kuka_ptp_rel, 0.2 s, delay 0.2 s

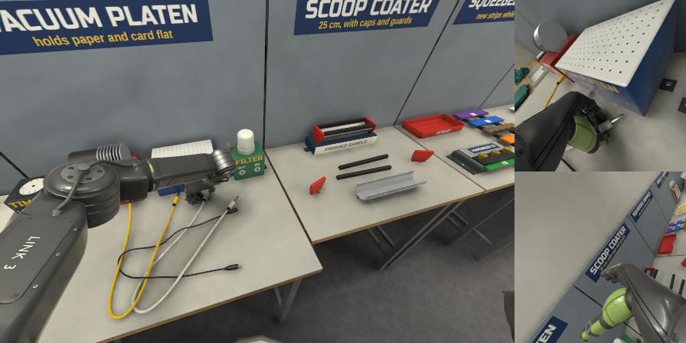R joints 111 51 -55 116 -128 92 -42, 498 -210 1430, 80 56 -19, 57 -82 -3, 96, tips 15 -12 123, 21 106 124, 4 106 125, -13 107 122, -28 104 102. L joints 83 7 -111 61 -116 87 -50, 587 112 835, 3 -4 -100, -37 -93 3, 24, tips 15 -27 125, 21 -66 125, 4 -66 125, -12 -68 122, -28 -70 109. Torso joints 429. Base. Camera 104 -12 1402, 71 -9 -69, -13 -99 0

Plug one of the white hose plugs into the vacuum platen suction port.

R: PTP_REL {A1 -0.02, A2 0.07, A3 0.03, A4 0.00, A5 0.03, A6 -0.04, A7 -0.03}
L: PTP_REL {A1 -0.13, A2 -0.14, A3 -0.04, A4 -0.28, A5 -0.04, A6 -0.10, A7 -0.06}
L: GRIP(9.4)
L: SET_thumb({thumb_x 0.1, thumb_y -3.8, thumb_z 0.1})
L: SET_index({index_x 0.0, index_y 3.1, index_z 0.2})
L: SET_middle({middle_x 0.0, middle_y 3.7, middle_z -0.7})
L: SET_ring({ring_x 0.0, ring_y 3.5, ring_z 0.1})
L: SET_little({little_x -0.1, little_y 4.5, little_z 0.1})
